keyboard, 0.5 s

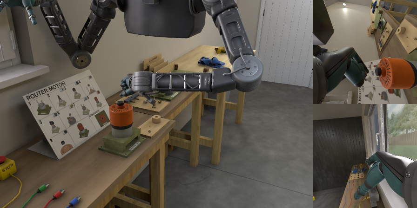R -479 122 1041, 22 62 -75, -74 -39 -54, 96, tips 15 -12 123, 21 106 124, 4 106 125, -13 107 122. L -150 452 1150, -70 62 34, -24 24 -94, 0, tips 21 -44 80, 18 -44 123, 6 -44 74, -10 -40 67. Base. Camera 1548, 0 40 92, 100 1 0

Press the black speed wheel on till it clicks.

L> d14 r25 s6 index -1 -4 2
